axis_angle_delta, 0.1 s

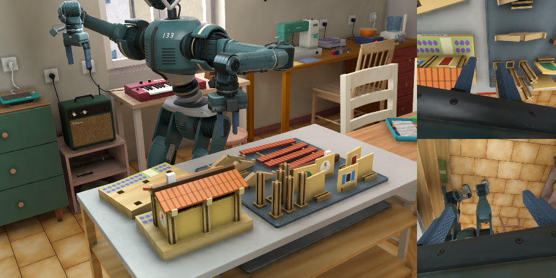R 350 -225 355, 0 0 -100, 0 -100 0, 110. L 366 534 231, 0 -1 -100, -83 56 0, 33. Base. Camera 1359 1296 718, -71 -60 -38, -63 77 -4

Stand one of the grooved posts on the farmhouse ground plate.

right position: 0.0 0.0 0.0
left position: -0.3 4.9 -2.2; rotation: 0.07 0.00 1.00 6.7
base: 0.0 0.0 0.0
